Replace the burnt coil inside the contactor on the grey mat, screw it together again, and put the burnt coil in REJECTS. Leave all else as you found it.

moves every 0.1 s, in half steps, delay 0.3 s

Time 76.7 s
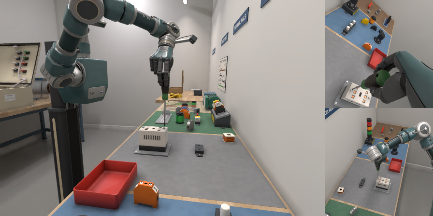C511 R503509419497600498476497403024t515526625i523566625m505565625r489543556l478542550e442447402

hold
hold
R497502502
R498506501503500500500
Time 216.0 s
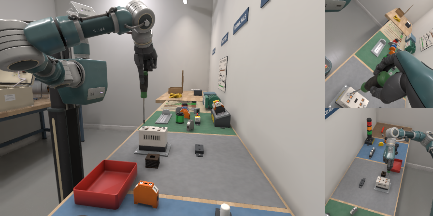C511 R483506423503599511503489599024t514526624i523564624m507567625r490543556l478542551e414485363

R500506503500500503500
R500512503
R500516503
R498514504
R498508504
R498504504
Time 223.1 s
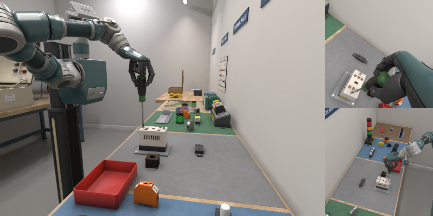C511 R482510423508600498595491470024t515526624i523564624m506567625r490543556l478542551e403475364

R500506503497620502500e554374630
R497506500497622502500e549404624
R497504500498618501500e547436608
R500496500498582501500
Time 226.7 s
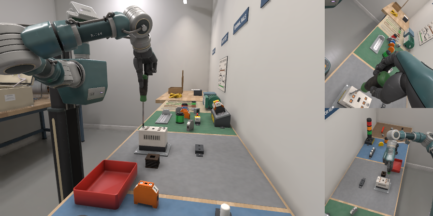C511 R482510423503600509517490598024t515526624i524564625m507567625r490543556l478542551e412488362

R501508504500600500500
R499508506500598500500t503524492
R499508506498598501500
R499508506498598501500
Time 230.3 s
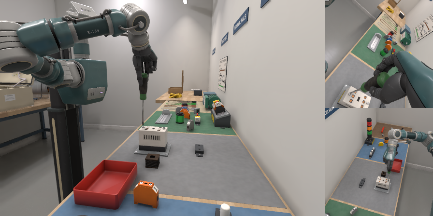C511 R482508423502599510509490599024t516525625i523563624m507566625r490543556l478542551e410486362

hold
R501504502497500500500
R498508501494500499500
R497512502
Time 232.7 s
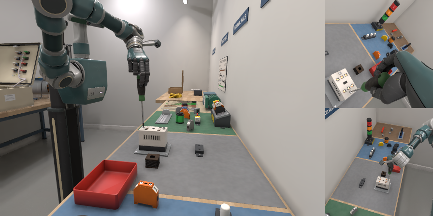C511 R482510423500600492521493402024t514525624i523563624m506566624r490543556l478542551e424447388

R496488501500466500500
R494490502500416500500
R495494504500388500500
R497498502502382499500
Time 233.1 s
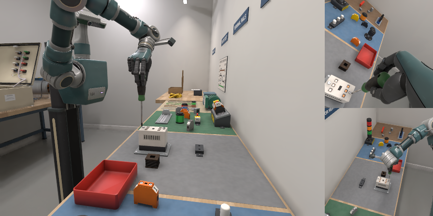C511 R483509423496600493480492402024t514525624i523563624m506566625r490543556l478542551e429439402

R498500504502382499500
R497500502502384499500
R497500502500386500500e410596408
R497500502500386500500
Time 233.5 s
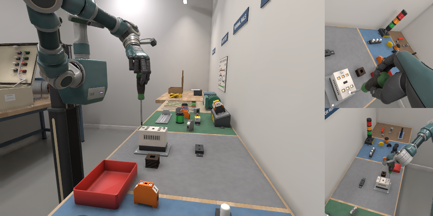C511 R482508423502600493554493416024t514525624i523563624m506566625r490543556l478542551e417444387

R500498503502392499500
R500498500502398499500e442588456
R500500500503402500500
R500500503503404500500
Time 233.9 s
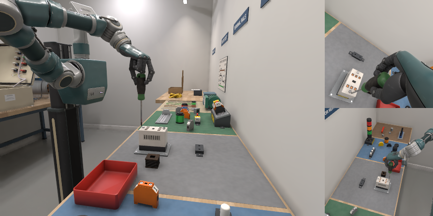C511 R482508423507600496598493482024t514525624i523563624m506566625r490543556l478542551e400462369

R501498502503404500500e514560482
R501498502502400499500e542562486
R500500500500396500500e562552493
R500500503500390500500t503525493m500487495
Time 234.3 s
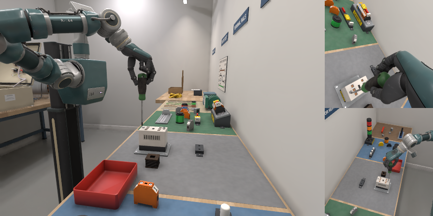C511 R482508423508600502587492549024t514525624i523563624m506566625r490543556l478542551e393477362

R500498503501386502500
R500498503503414500500
R500498503502458499500
hold
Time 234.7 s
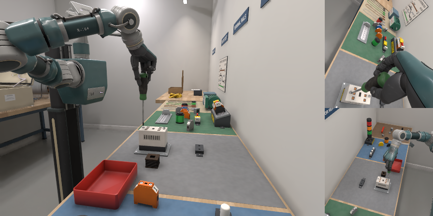C511 R482508422504600507531492595024t514525624i523563624m506566625r490543556l478542551e405486361

hold
R501504504497502502500
R502510506495502504500
R502514506
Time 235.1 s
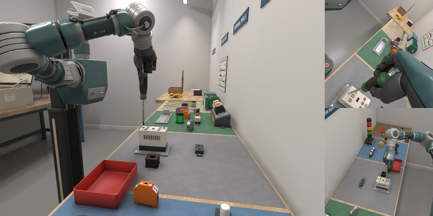C511 R482508423503600509503491600024t514525625i523563624m506566625r490543556l478542551e414487363

R498516504498508501500
R497512502498546501500e453500488
R496510501498588501500e419496483
R496510501498608501500
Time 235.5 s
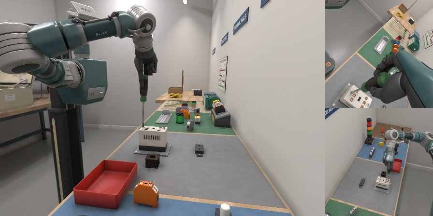C511 R483510423501600507504493600024t514526625i523563624m506566625r490543556l478542551e415487363

R497508502500608500500
R501508504499604498500
R501508504499600498500
R499508506500600500500e491474504
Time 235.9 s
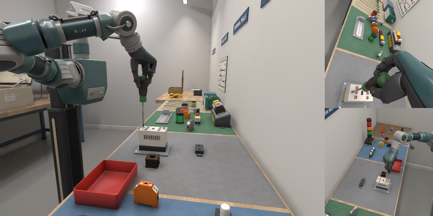C511 R482510423504600505559494581024t515525625i523563624m506566624r490543556l478542551e403486361

R498508504500602500500e514460512
R498508504498604501500e540446520
R500508503498610501500e567432532
R501508504498616501500e589420548
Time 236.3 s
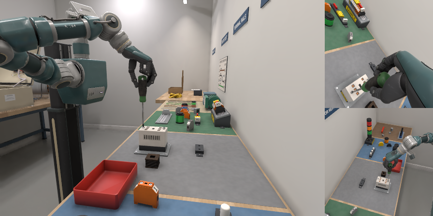C511 R482510423506600501597493523024t514525625i523563624m506566624r490543556l478542551e397483361

R501508504498620501500e601418564
R500508503498620501500e596412580
R500508503497620502500e573392603
R498508501497620502500e549380624
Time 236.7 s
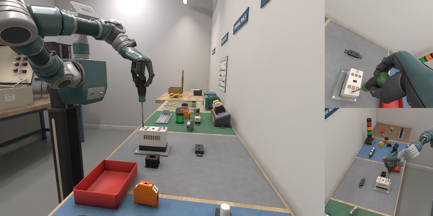C511 R482510423505600497585494448024t514525625i523563624m506566624r490543556l478542551e409469367

R497506500496620501500e544406620
R497504500497612500500e540436603
R500496500498574501500e522462566
R498486501500524500500
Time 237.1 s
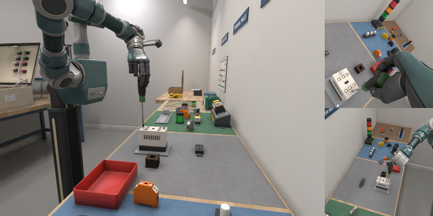C511 R483510423501600494519494402024t514525625i523563624m506566624r490543556l478542551e424448387

R496484501500460500500
R494488502500412500500
R494496502500388500500t501526492i499490497m500488496
R497498502500382500500
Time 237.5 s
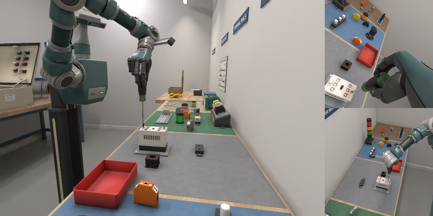C511 R483509423498600494480494402024t515525625i523563624m506566625r490543556l478542551e429439401

R500500503502382499500
R498500504502384499500
R497500502500386500500e414598410
R497498502500386500500
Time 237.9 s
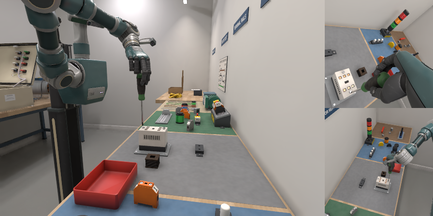C511 R482508423503600494556494417024t514526625i523563624m506567625r490543556l478542551e416444387

R500498503502392499500
R501498502503398500500e449582459
R501500502503402500500
R500498503503404500500e491560479
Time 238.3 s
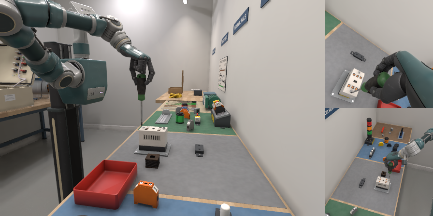C511 R482508423506600498598494484024t514526625i523563624m506567625r490543556l478542551e400463369

R501500502503404500500e519560483
R501498502500398500500e548562486
R500500500500392500500
R498500501503386500500
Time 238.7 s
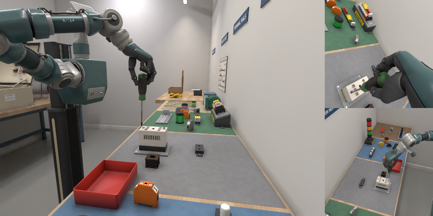C511 R482508423505600502586494550024t514526625i523563624m506567625r490543556l478542551e394477362

R500498503503388500500t503525492m499487495
R501498504502422499500
R499498506500466500500
hold
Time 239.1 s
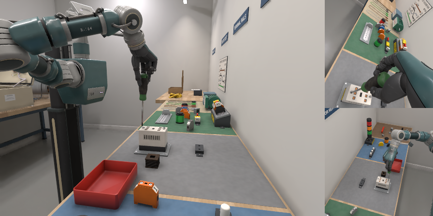C511 R482508423502600506528493596024t514526625i523563624m506567625r490543556l478542551e406485361

hold
R498502501499500498500
R500508500500500497500
R498512501
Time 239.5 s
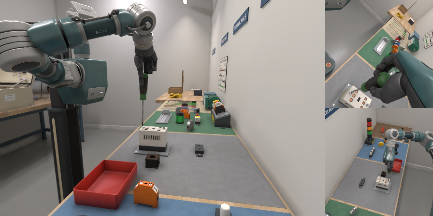C511 R482508423501600507503493600024t515526625i523564624m506566625r490543556l478542551e415486363

R498514501500508500500
R498512504500548500500
R497510502497588500500
R494508502497606500500e414498485
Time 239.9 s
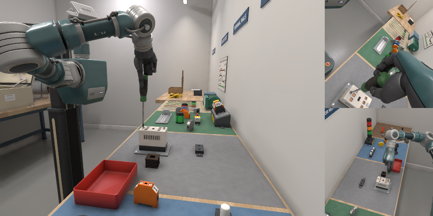C511 R482510423502600507504493600024t515526625i523564624m506566625r490543556l478542551e414487363

R497508502500606500500e430494493
R501508504500604500500e446492496
R501508504500602500500e474486502
R499508506500602500500e496476505
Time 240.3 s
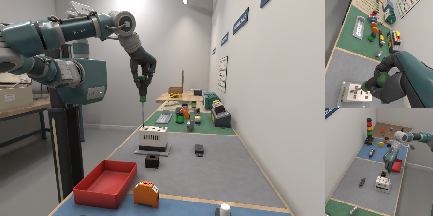C511 R482510422506600504558493581024t515526625i523564624m506566625r490543556l478542551e402487360

R498508504498602501500e520462510
R500508503498604501500e545448519
R501508504498610501500e570430532
R501508504497616500500e592420548
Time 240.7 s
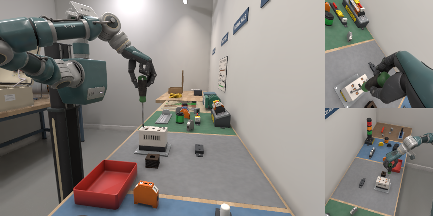C511 R482510423507600500597493523024t515526625i523564624m506566625r490543556l478542551e397483361

R501506504497620500500e604418564
R501506504498620501500e593404585
R500508503497620502500e568382609
R498506501497620502500t501525492e547378625
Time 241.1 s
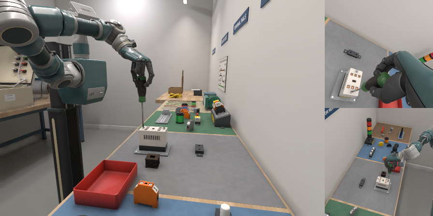C511 R482510423505600496585493448024t515526625i523563624m506566625r490543556l478542551e410469367

R497506500497620502500e542404621
R499504498497612500500e542442599
R499494498497574500500
R498486501500524500500
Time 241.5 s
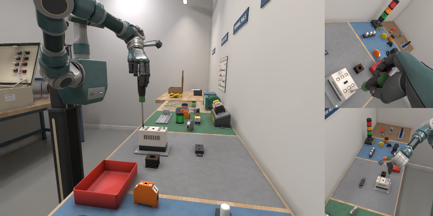C511 R483510423499600493519494402024t515526625i523563624m506566625r490543556l478542551e425447388

R496484501500460500500
R495488504500412500500e448506452
R495494504500388500500
R497498502500382500500
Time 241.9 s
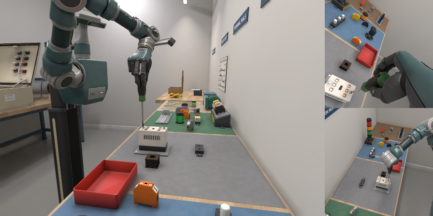C511 R483509423497600494481493402024t514526625i523564624m506566625r490543556l478542551e430440401

R498500501500382500500
R498500501500384500500
R498500504502386499500
R497500502503386500500e415606421
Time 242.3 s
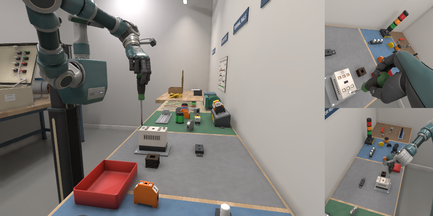C511 R482508423502600493556493417024t514526625i523564624m506566625r490543556l478542551e417444387

R497498502502392499500
R498498501502398499500
R501500502500402500500
R501500502501404502500
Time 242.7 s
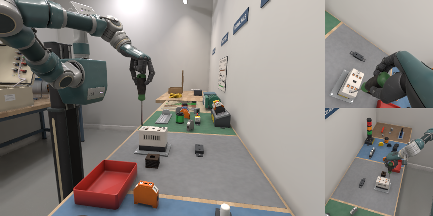C511 R482508423506600497598494484024t514526625i523564624m506566625r490543556l478542551e400463369

R501498502503404500500e515558484
R500498500503398500500e542564486
R500500500501392502500
R500500503500386500500
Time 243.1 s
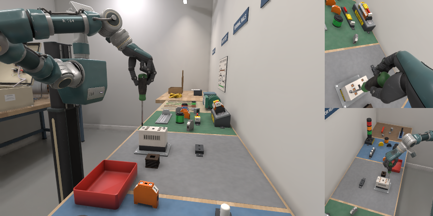C511 R482508423507600501586494550024t514526625i523564624m506566625r490543556l478542551e394477362

R501498504502388499500
R500498503502422499500
hold
hold
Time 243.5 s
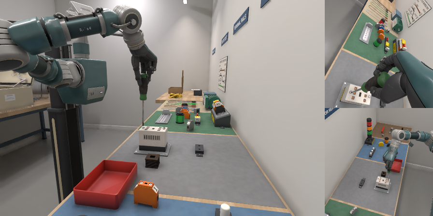C511 R482508422504600506527493596024t514526625i523564624m506566625r490543556l478542551e406485361

hold
R498504504500498503500
R499510506
R498514504
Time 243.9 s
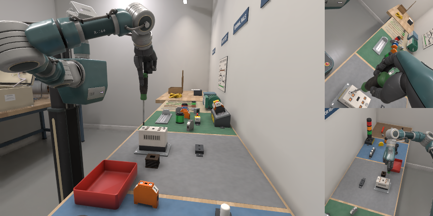C511 R482508422503600507504493600024t514526625i523564624m506566625r490543556l478542551e414486363

R497514502500506500500
R497510502500540500500
R497510502498574501500
R497508502498594501500
